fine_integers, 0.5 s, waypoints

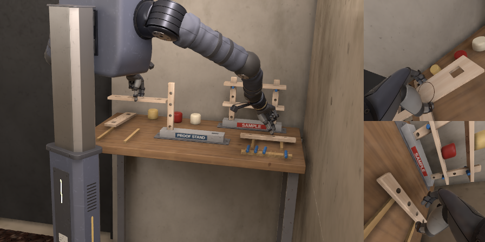R 719 -293 58, 22 -46 -86, 90 43 0, 45, tips 15 16 124, 24 76 125, 6 76 125, -10 41 66, -21 39 59. L 541 330 133, 0 0 -100, -91 -42 0, 52, tips 15 -13 124, 24 -80 125, 8 -80 125, -10 -43 56, -22 -42 51. Base. Camera -997 -1102 585, 77 58 -26, 61 -79 3
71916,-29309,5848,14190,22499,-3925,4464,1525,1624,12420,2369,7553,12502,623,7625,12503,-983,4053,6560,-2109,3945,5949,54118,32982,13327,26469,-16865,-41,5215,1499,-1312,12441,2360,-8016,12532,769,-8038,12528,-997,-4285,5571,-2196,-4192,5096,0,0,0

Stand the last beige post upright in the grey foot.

72395,-30021,2647,14143,22610,-3841,3047,1535,2374,12422,2368,6851,12531,621,6697,12504,-986,4056,6575,-2155,3935,5887,54120,33011,13341,26468,-16864,-42,3748,1701,-4337,11815,2182,-6540,12330,730,-6546,12141,-1028,-4227,5587,-2143,-4154,5095,0,0,-4
